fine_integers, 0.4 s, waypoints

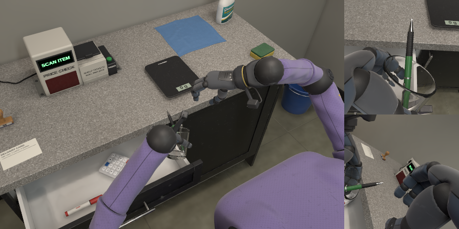R 509 97 1144, 31 18 -94, 63 70 34, 32, tips 16 16 105, 26 64 106, 7 64 106. L 481 199 1034, -10 -65 -75, -87 -31 38, 55, tips 17 -3 106, 26 -74 107, 7 -74 107. Camera 3 504 1790, 57 -34 -75, -50 -87 1
50920,9678,114424,10525,26887,4103,3203,1637,1640,10515,2632,6403,10612,718,6403,10612,48145,19925,103351,20912,-12886,3579,5506,1739,-348,10602,2632,-7412,10661,718,-7418,10661

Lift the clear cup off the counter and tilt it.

50184,11737,112883,9569,26297,3738,3216,1629,1608,10519,2632,6411,10609,718,6412,10610,44957,18274,103709,20421,-13315,2363,4020,1641,-2849,10502,2632,-5090,10152,718,-6095,10452
